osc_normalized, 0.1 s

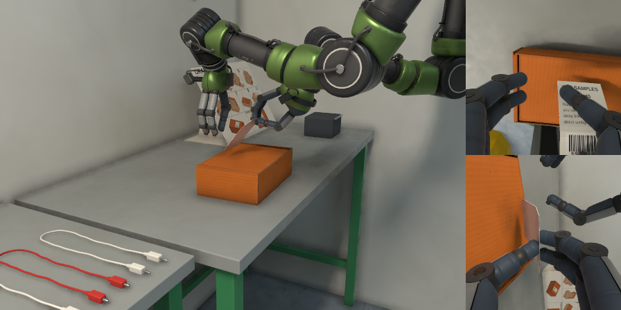R 515 -8 181, 86 -4 -50, 50 -2 87, 0, tips 0 -11 142, 12 2 144, -12 0 144. L 600 56 162, 2 4 -100, -4 -100 -4, 37, tips 0 28 145, 12 -27 146, -12 -27 146. Base. Camera 153 983 387, 38 -88 -28, -92 -40 -1

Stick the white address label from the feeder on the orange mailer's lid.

[0.040, 0.000, -0.034, 0.000, 0.002, -0.041, 1.00, 0.000, 0.000, 0.000, 0.000, 0.000, 0.000, 0.000, 0.000, 0.000, 0.000, 0.000, 0.000, 0.000, 0.000, 0.000, 0.41, 0.000, 0.000, 0.000, 0.000, 0.000, 0.000, 0.000, 0.000, 0.000, 0.000, 0.000, 0.000]
